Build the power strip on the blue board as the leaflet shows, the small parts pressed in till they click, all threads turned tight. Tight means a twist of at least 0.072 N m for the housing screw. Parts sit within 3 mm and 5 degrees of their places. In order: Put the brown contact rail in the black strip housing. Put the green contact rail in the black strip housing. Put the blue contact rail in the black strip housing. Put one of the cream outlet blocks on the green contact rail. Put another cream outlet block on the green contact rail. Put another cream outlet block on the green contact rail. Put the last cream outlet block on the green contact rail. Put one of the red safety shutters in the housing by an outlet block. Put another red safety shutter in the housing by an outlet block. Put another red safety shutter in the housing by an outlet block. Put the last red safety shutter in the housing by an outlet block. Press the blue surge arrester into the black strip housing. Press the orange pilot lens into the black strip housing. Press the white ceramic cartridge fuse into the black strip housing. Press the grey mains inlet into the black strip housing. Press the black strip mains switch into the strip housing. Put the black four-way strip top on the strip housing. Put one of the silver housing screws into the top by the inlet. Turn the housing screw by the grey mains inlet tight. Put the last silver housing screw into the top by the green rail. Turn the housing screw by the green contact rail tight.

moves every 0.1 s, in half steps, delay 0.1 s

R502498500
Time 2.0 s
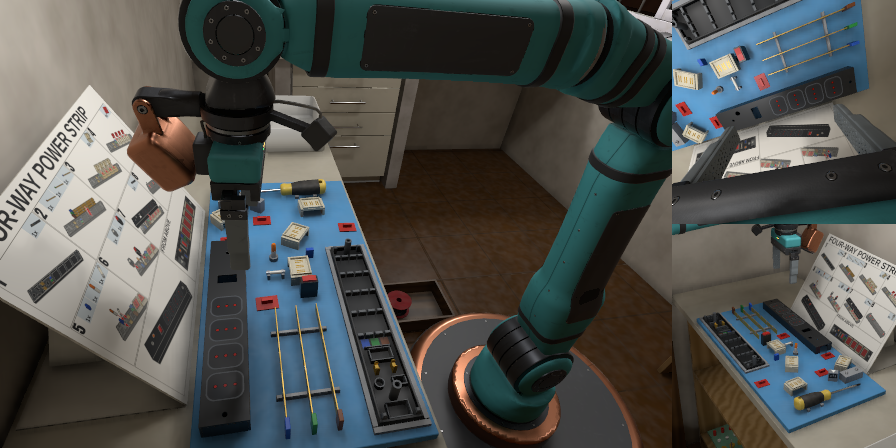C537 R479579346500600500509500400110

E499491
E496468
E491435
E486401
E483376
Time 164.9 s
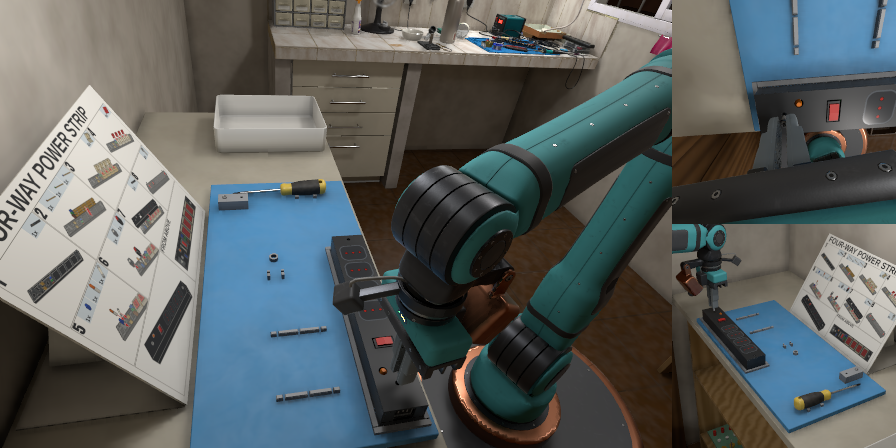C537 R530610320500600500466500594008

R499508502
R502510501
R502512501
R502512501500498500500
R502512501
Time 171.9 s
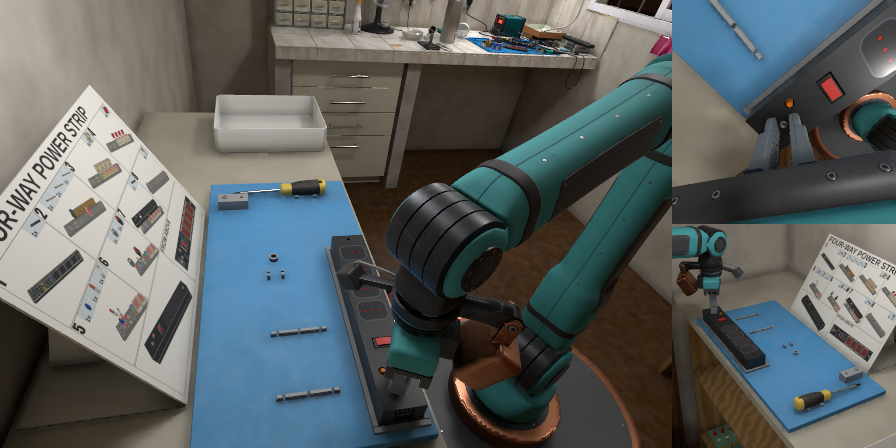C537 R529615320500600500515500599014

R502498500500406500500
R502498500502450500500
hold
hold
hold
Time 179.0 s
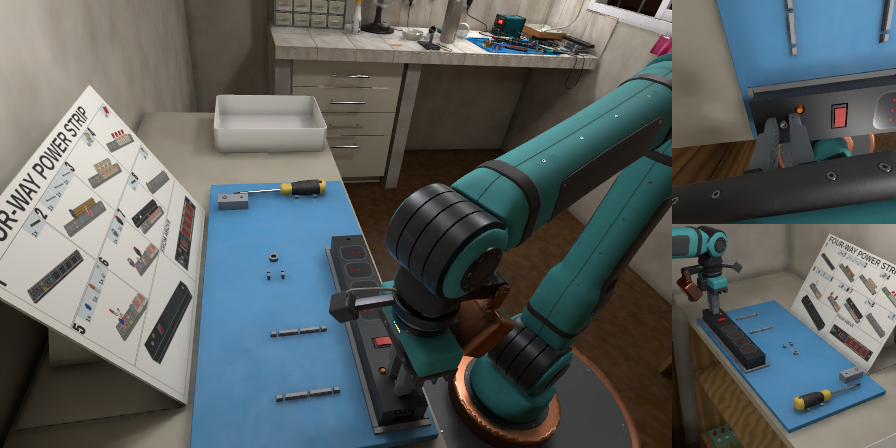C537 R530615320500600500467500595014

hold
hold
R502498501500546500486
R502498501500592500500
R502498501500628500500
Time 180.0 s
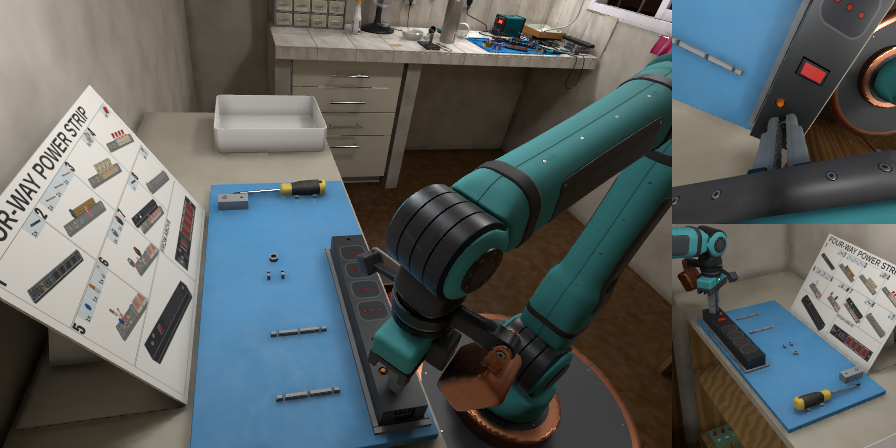C537 R529615320500600500571500571008

R502498501500640500500
R502498501500640500500
R502498501500640500500
R502498502500640500500
R502498502500640500500
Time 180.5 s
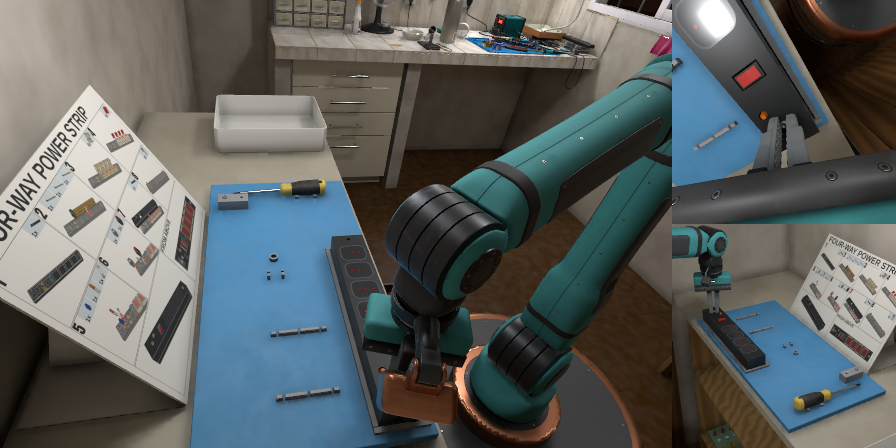C537 R529615320500600500597500475008

R503498501500640500500
R501498502500640500500
R501498501500640500500
R502498501500640500500
R502498501500640500500
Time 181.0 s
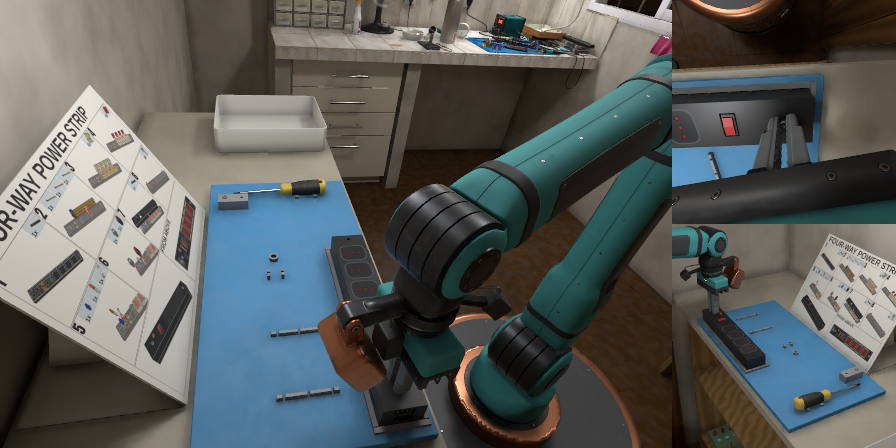C537 R529615320500600500527500404008

R502498500500640500500
R502498502500640500500
R502498501500640500500
R501498502502640499500
R501498502502640499500
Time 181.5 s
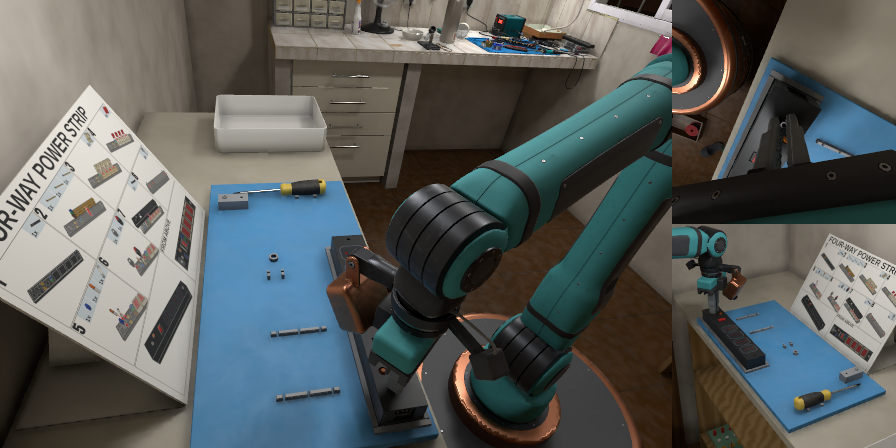C537 R529615320500600499430500428008

R502498501500640500500
R502498501500640500500
R502498501500640500500
R502498500500640500500
R502498502500632500500
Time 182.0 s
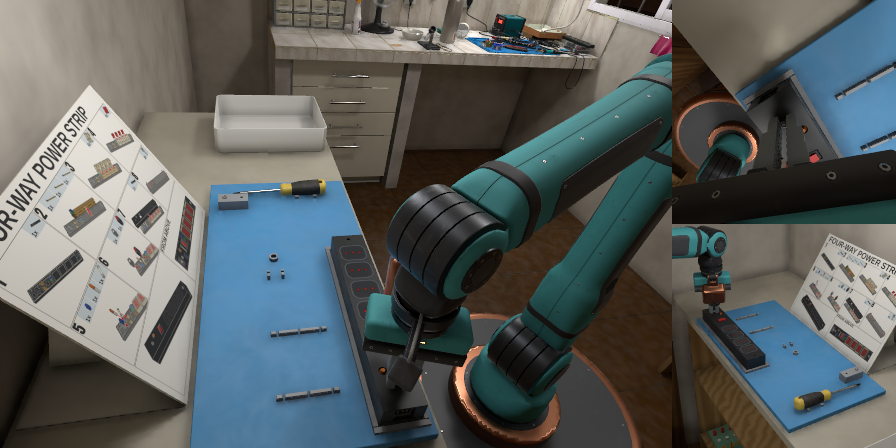C537 R529615320500600500403500524008

R503498501500594500500
hold
R501498502
R501498501500504500500
hold
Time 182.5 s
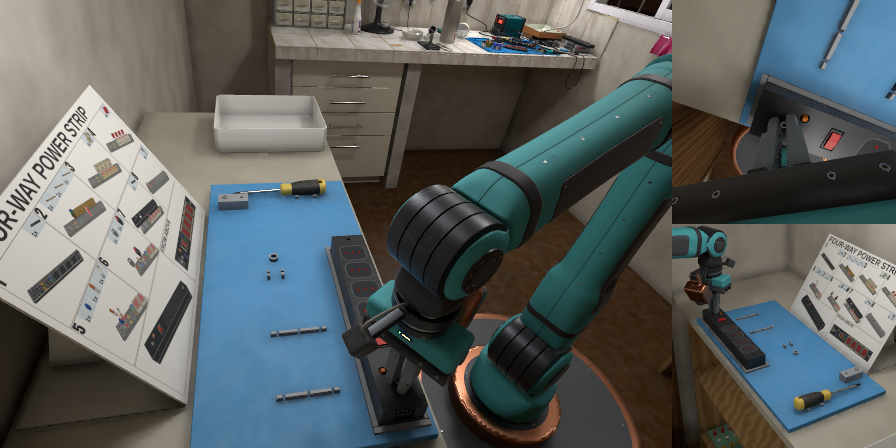C537 R529615320500600500427500569008

hold
hold
R501498501500454500510
R501498501500408500506
R501498502500372500500
R503498501500362500500
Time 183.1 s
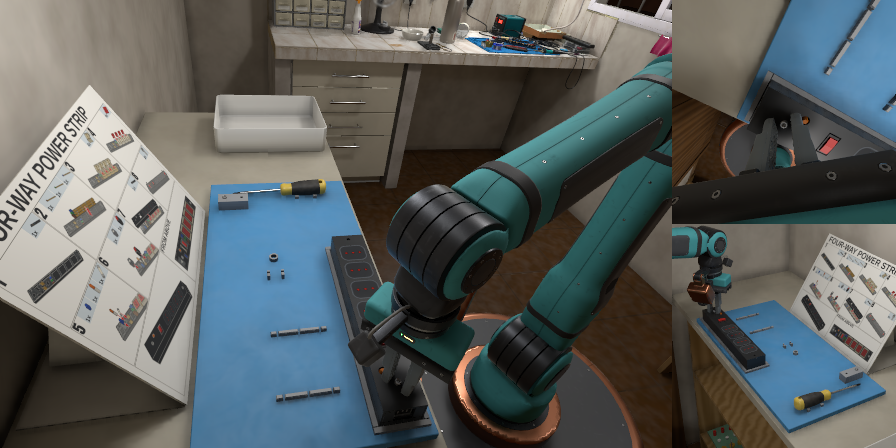C537 R529615320500600500414500552013

R503498501500360500500
R502498500500360500500
R502498500500360500500
R502498501500360500500
R502498501499360502500
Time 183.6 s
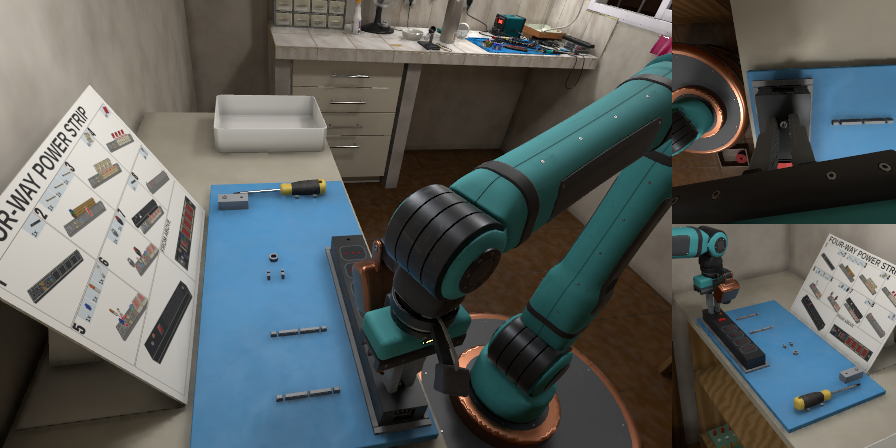C537 R529615320500600500412500453014

R502498501499360502500
R501498502498360501500
R503498501500360500500
R502498501500360500500
R502498500500360500500
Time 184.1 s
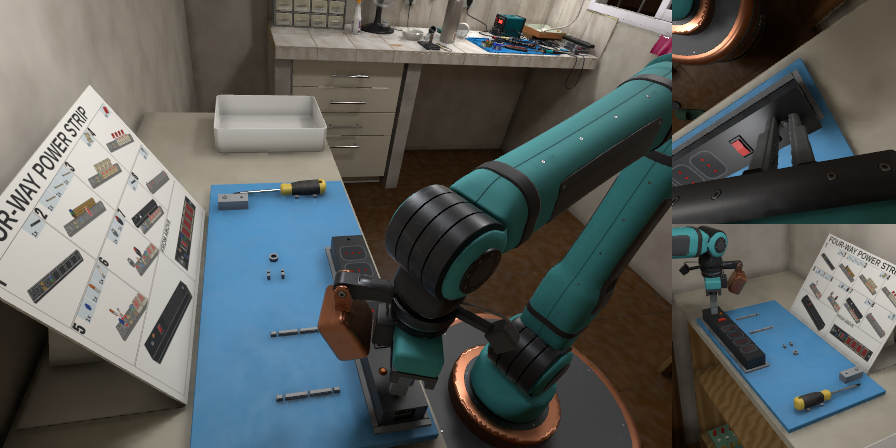C537 R529615320500600500496500400014

R502498502500360500500
R502498501500360500500
R502498501500360500500
R501498501499360499500
R501498502499360498500
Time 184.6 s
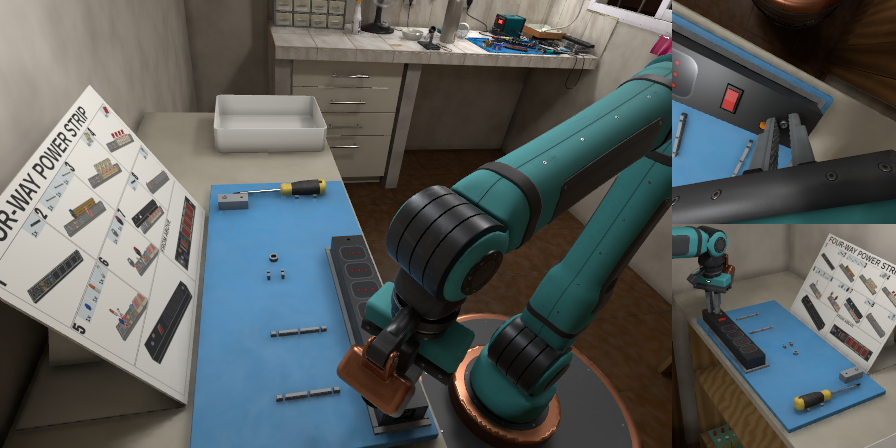C537 R530615320500600501584500446014

R501498502500360500500
R502498502500360500500
R502498500500360500500
R502498501498360499500
R502498501498360499500
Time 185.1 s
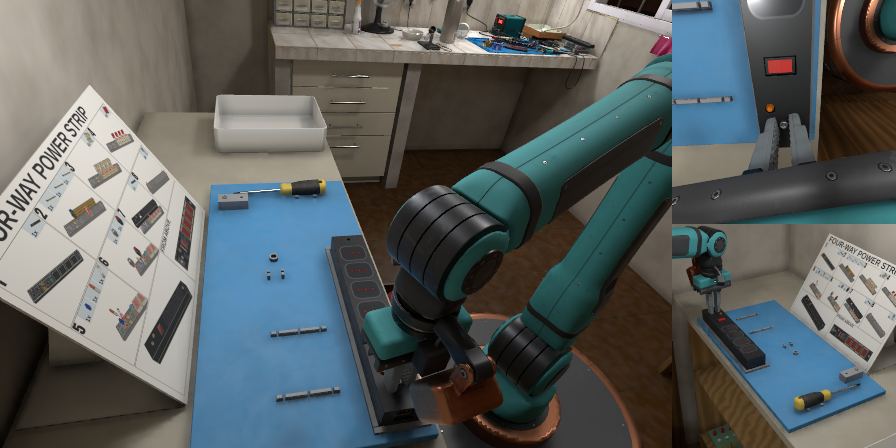C537 R530615320500600500589500546014

R502498501500360500500
R501498502500360500500
R500498500500360500500
R502498499500368500500
R502498500500406500500
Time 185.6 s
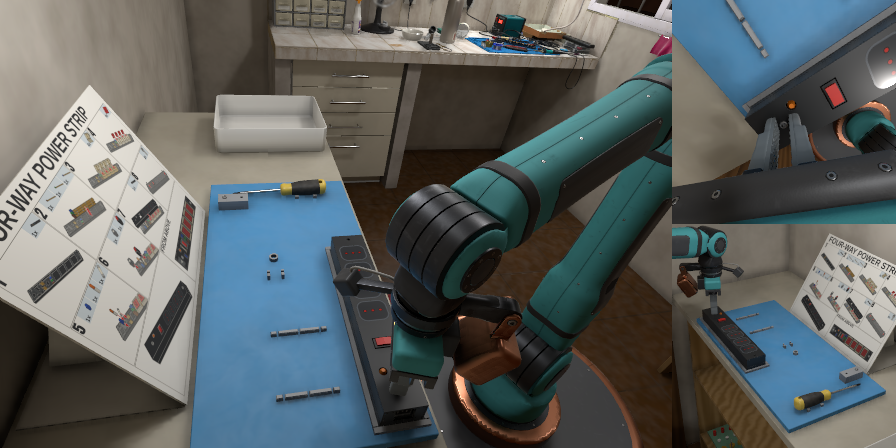C537 R529615320500600500505500600014

R502498500502450500500
hold
hold
hold
hold
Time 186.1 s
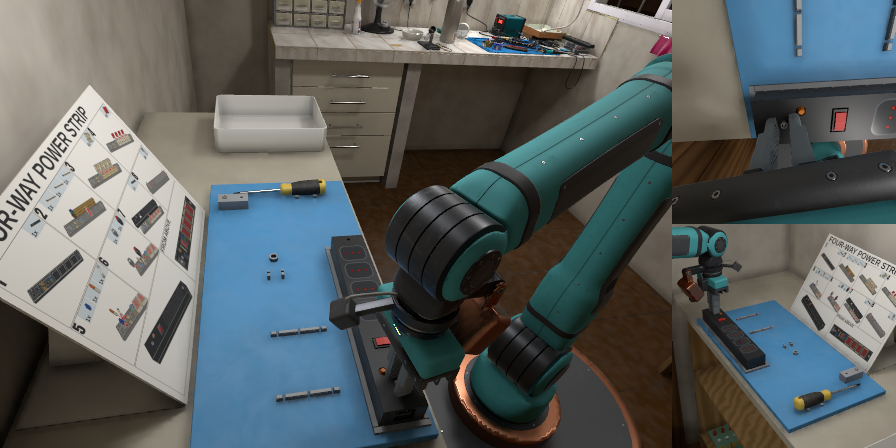C537 R529615320500600500464500593014

R502498501500546500486
R502498501500592500500
R502498501500628500500
R502498502500638502500
R502498502500640502500
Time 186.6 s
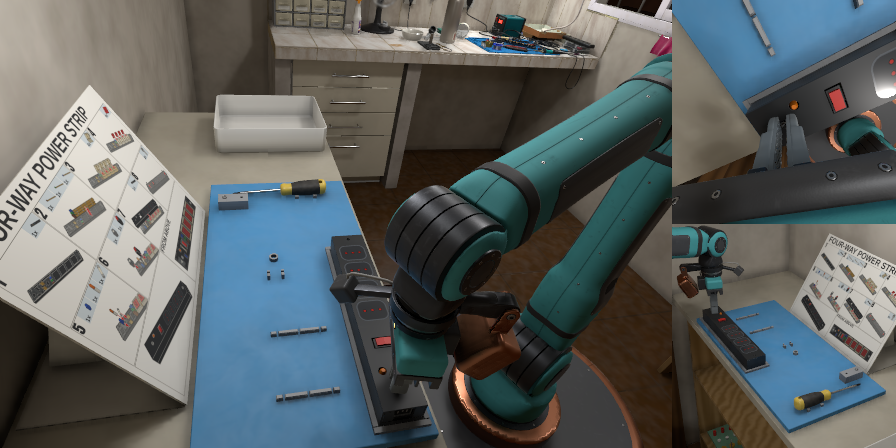C537 R529615320500600500515500599008

R502498501500640500500
R503498501500642500500
R503498500500642500500
R502498501500642500500
R502498501500640500500
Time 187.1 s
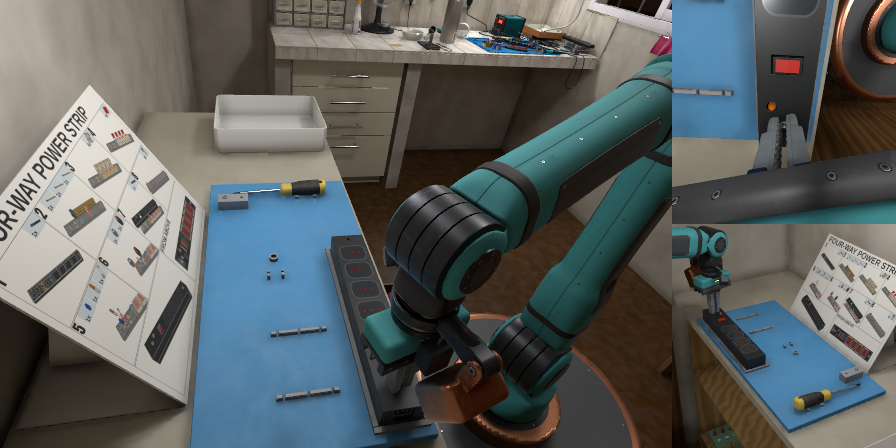C537 R529615320500600500593500537008

R502498501500640500500
R502498500500640500500
R502498502500640500500
R503498501500642500500
R501498502500640500500
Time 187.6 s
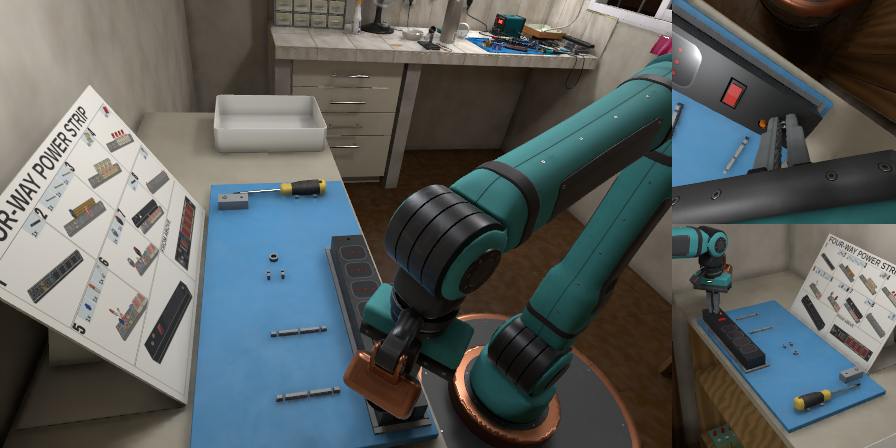C537 R529615320500600500579500438008

R501498501500642500500
R502498501500642500500
R502498501500642500500
R502498500500640500500
R502498502500640500500
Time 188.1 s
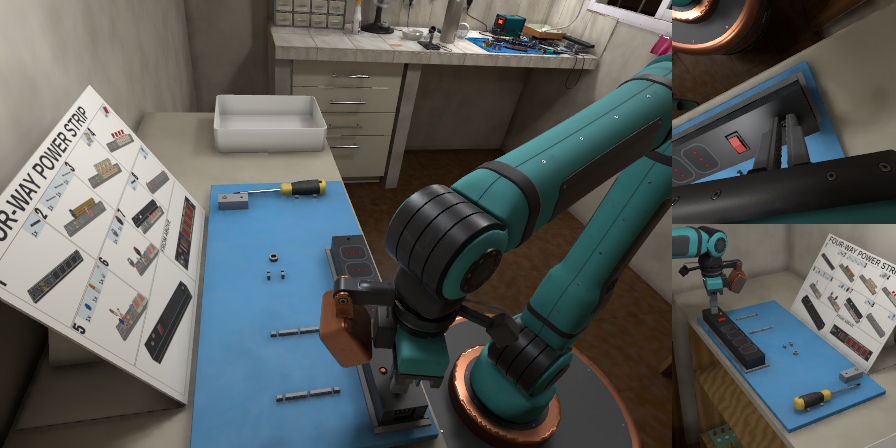C537 R529615320500600500486500401008

R502498501500642500500
R503498501500642500500
R501498502500642500500
R502498501500640500500
R502498501500640500500
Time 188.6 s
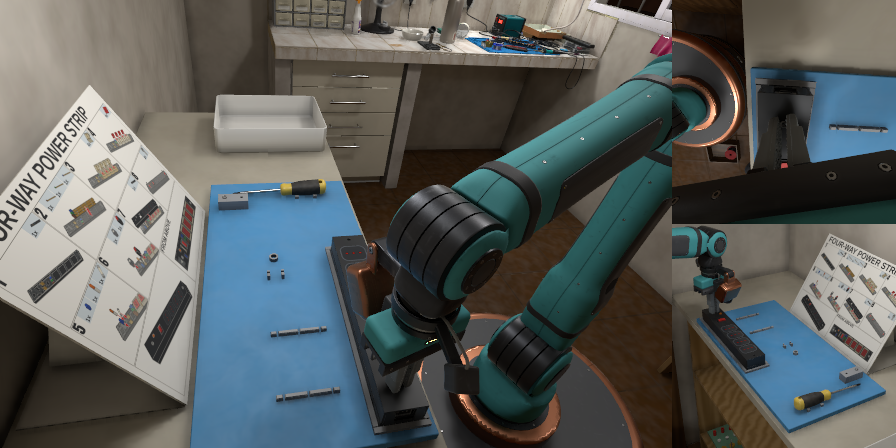C537 R530615320500600500407500462008

R502498501500640500500
R502498502500640500500
R500498502500632500500
R501498502500594500500
R501498502500550500500
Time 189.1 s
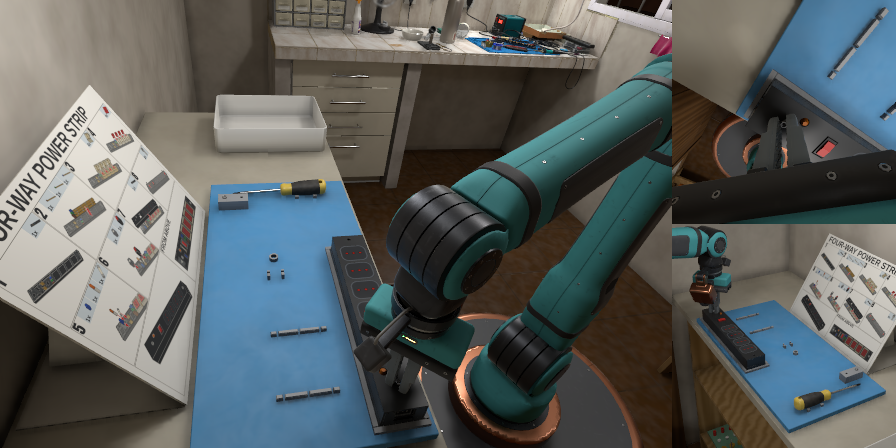C537 R530615320500600500419500559008

hold
hold
hold
hold
R501498501500454500510
R501498501500408500506
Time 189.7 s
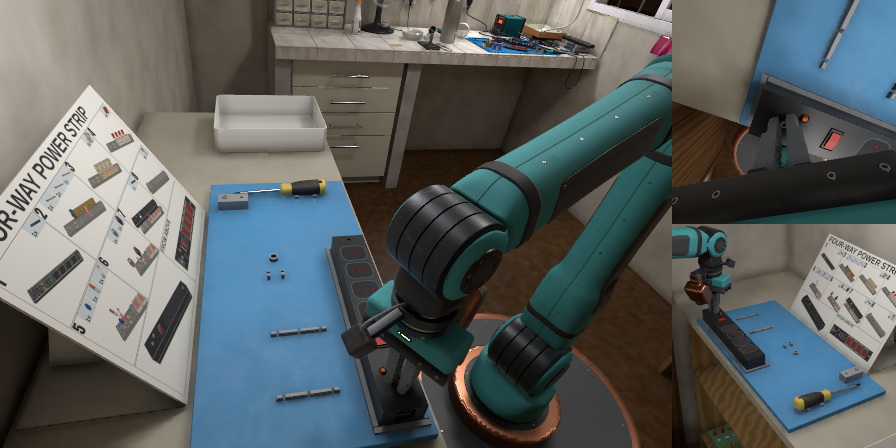C537 R529615320500600500428500569008

R501498502500372500500
R503498501500362500500
R502498499500360500500
R502500500500360500500
R502500500500360500500
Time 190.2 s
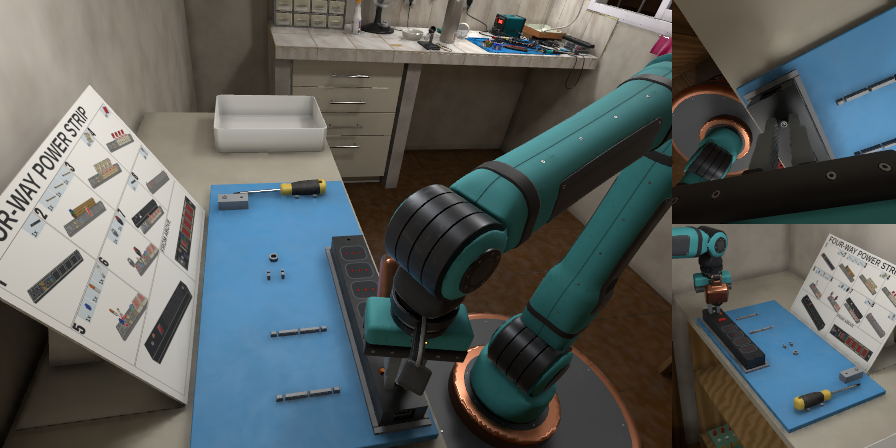C537 R529615320500600500400500493014

R502500501499360502500
R502500501499360502500
R503500500500360500500
R503500500500360500500
R503500501500360500500
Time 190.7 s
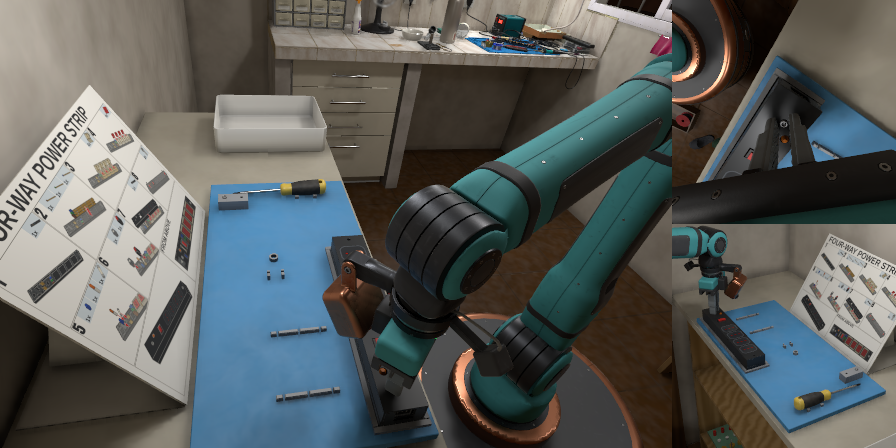C537 R529615320500600500456500410014

R504500501500360500500
R504500502500360500500
R504500503500358500500
R503500503500358500500
R502500504500360500500
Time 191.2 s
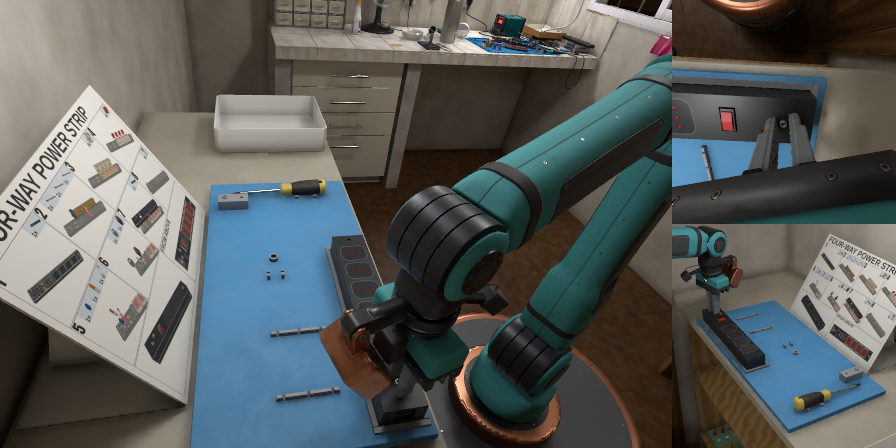C537 R529615320500600500555500417014

R501500501500360500500
R501500502500360500500
R501500502500360500500
R500502502500360500500
R500502502502366500500
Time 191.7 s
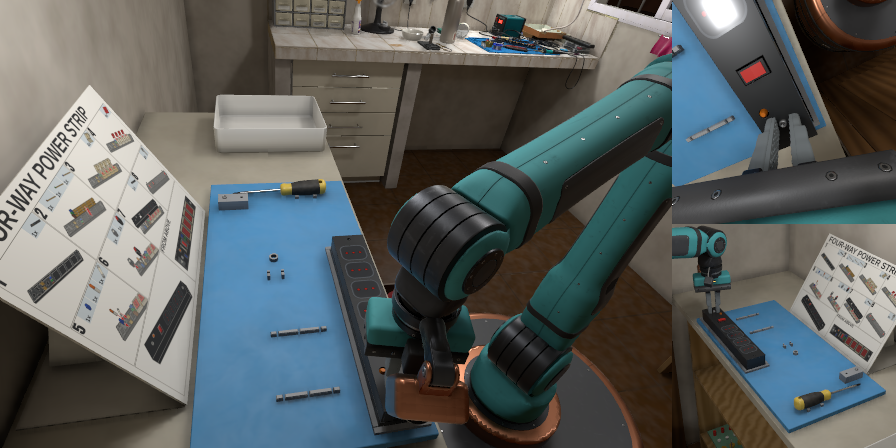C537 R530615320500600500600500506014

R499502504502406501500
R500502504502450501500
R500502503
R502502501500496500500
hold
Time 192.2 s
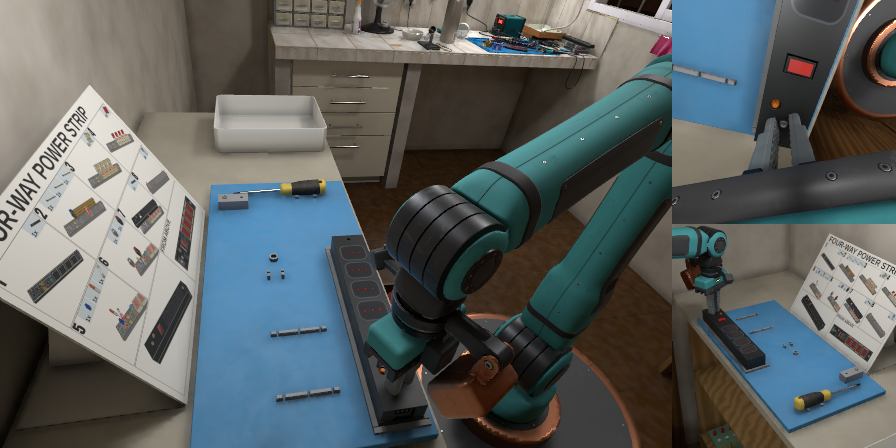C537 R530615320500600500577500563014

hold
hold
R502502501500548500486
R502502501500594500500
R502502501500630500500
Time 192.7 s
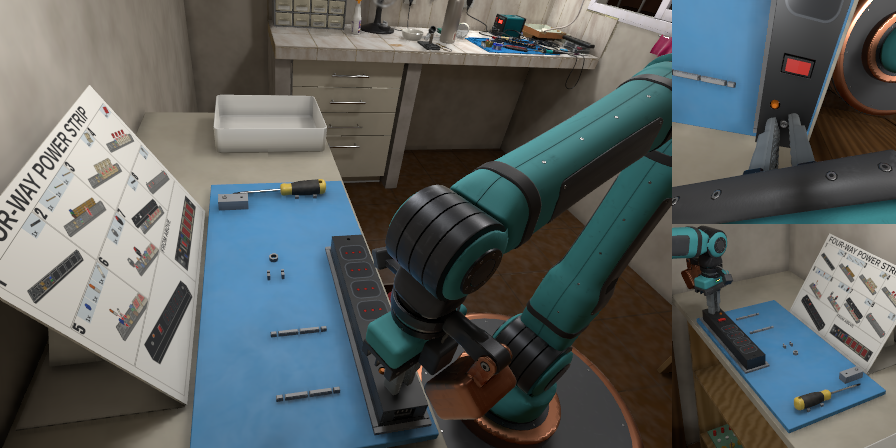C537 R529615320500600500585500553008

R502502501500640500500
R501502502500642500500
R502502502500642500500
R502502502500642500500
R503502501500642500500
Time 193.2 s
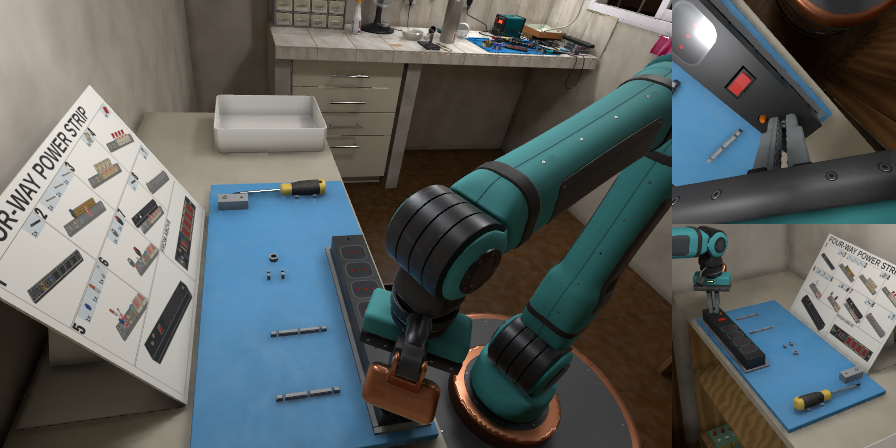C537 R529615320500600500590500457008

R503502501500644500500
R501502501500644500500
R502502501500644500500
R502502501500642500500
R502502500500642500500
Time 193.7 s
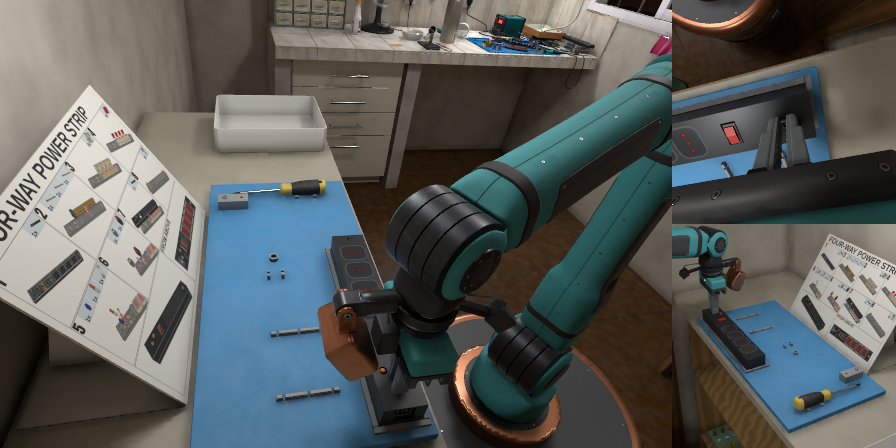C537 R529615320500600500508500400008

R502502502500642500500
R502502501500644500500
R503502501500644500500
R503502500500644500500
R503502500500644500500
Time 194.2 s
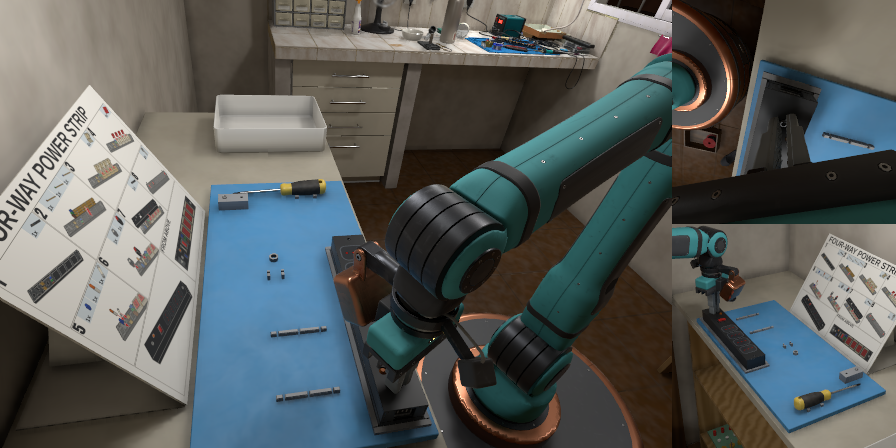C537 R529615320500600500418500443008

R503502499500644500500
R503502499500644500500
R502502500500644500500
R502502500500636500500
R502502499500598500500
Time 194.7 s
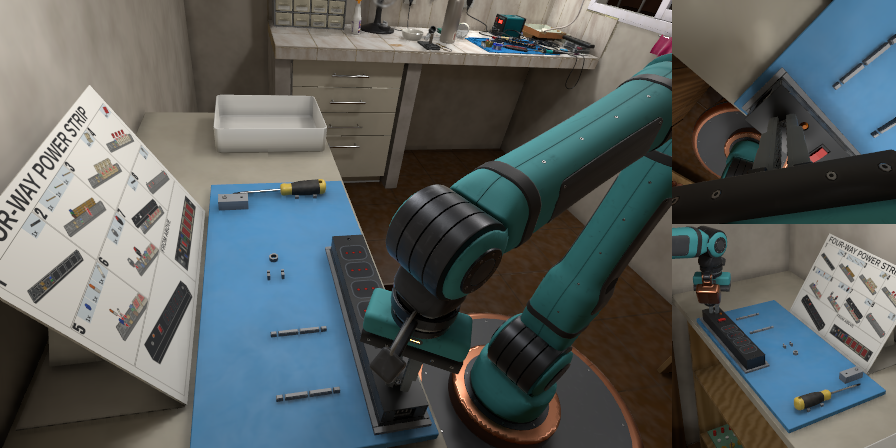C537 R529615320500600500409500542008

hold
R500502500500520500500
hold
hold
hold
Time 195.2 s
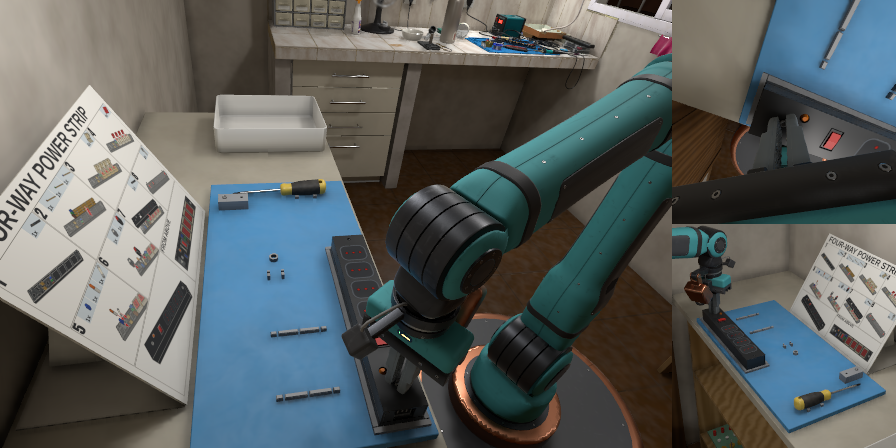C537 R530615320500600500427500568008

R501502499500466500510
R501502499500430500506
R502502499500404500500
R502502499500396500500
R503502501500394500500
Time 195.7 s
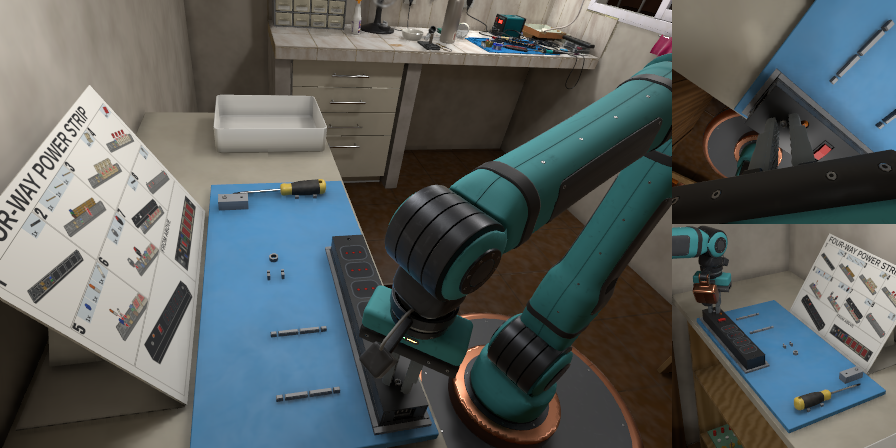C537 R529615320500600500407500536014

R502502499500398500500
R502502500498428500500
hold
R504502501500488500500
hold
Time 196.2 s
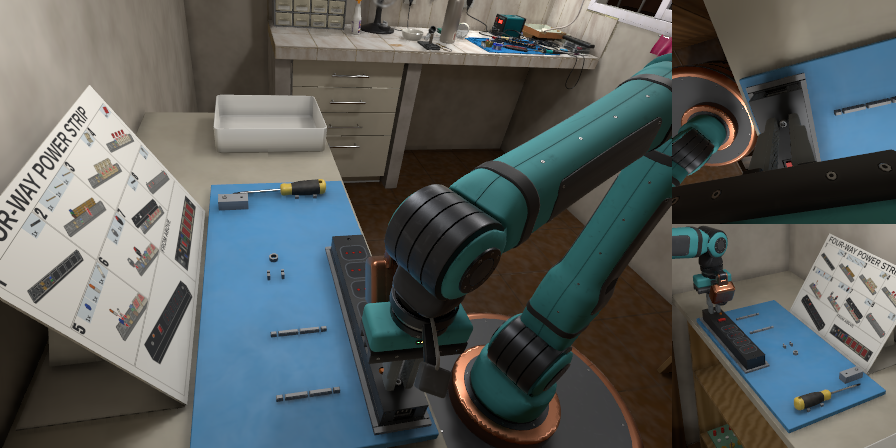C537 R529615320500600500402500482013

hold
hold
R504502501500500500487
hold
R502502500
hold
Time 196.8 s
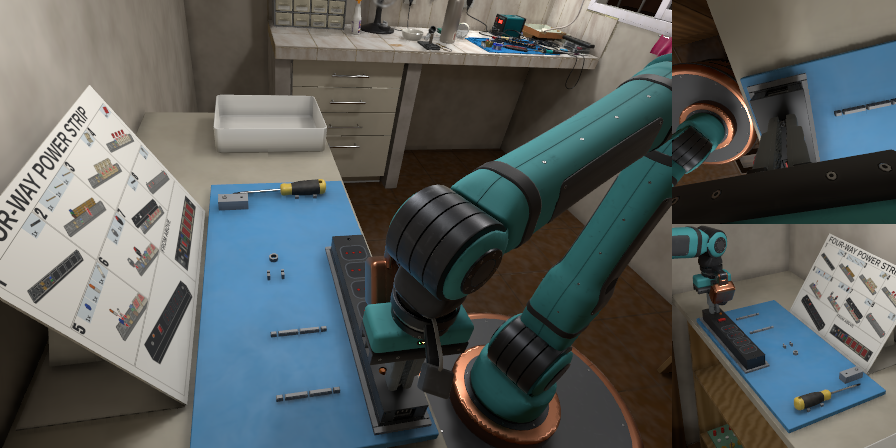C537 R529615320500600500402500480008

R502502500500520500500
R502502500500554500500
R502502500500586500500
R502502500500604500500
R502502500500608500500
R502502500500610500500
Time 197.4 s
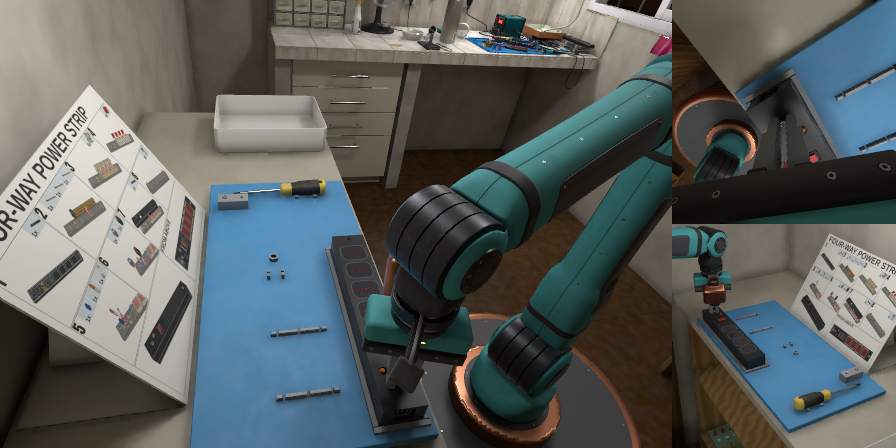C537 R529615320500600500402500519008

R502502499500590500500
R502502499500558500500
hold
hold
hold
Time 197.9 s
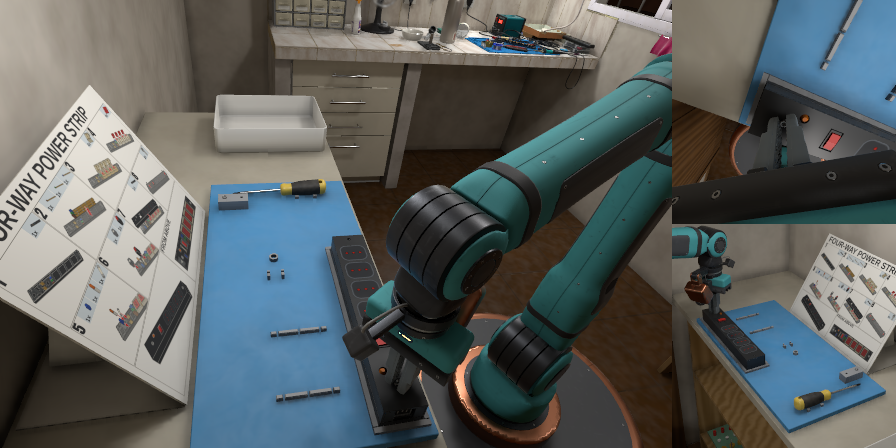C537 R530615320500600500426500568008

hold
R501502501500502500510
R501502501500502500506
hold
hold
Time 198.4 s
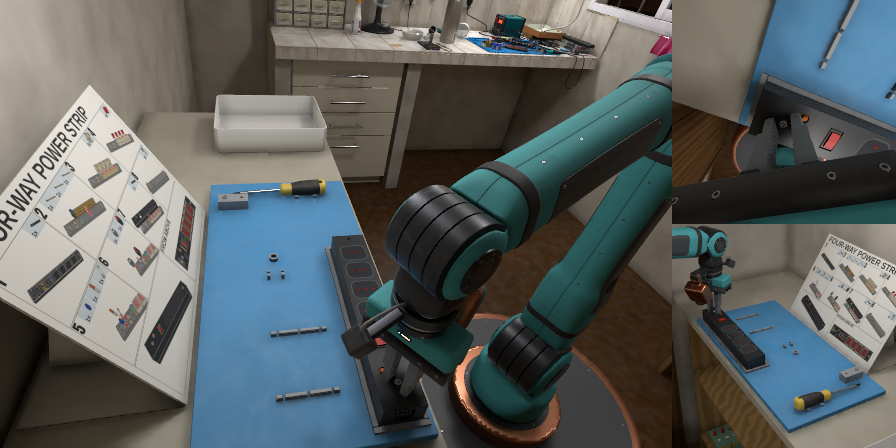C537 R530615320500600500427500569014

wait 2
R501484501
R498470504500496500500
R488466517500480500500
R476474536500460500500
R458486558500434500500
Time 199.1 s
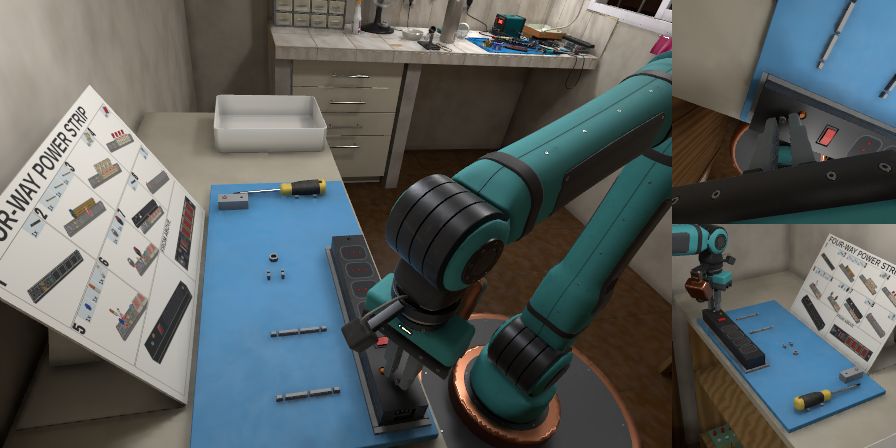C537 R529612321500600500425500566014

R444492575500414500503
R436496587500400500500
R432498594501396502500
R433498595501394502500
R432498596500394502500
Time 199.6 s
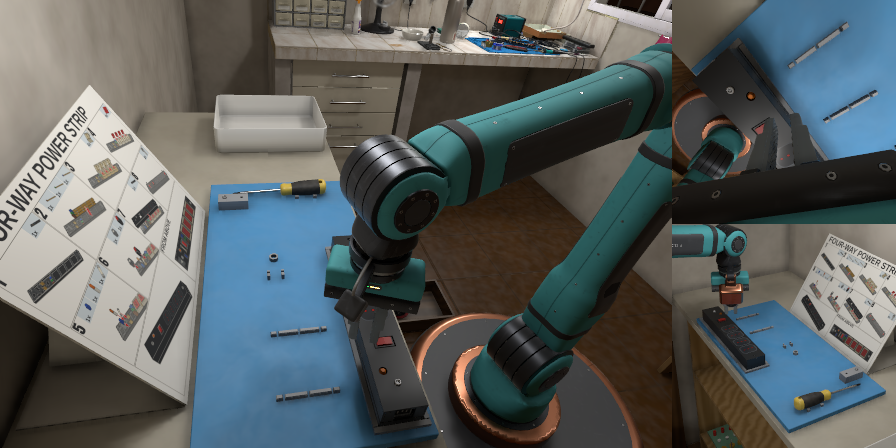C537 R517611336501600500401501511017

R431498595500392502500
R431498594502392502500
R432498594501392503500
R431498594502394501500
R432498595502394501500
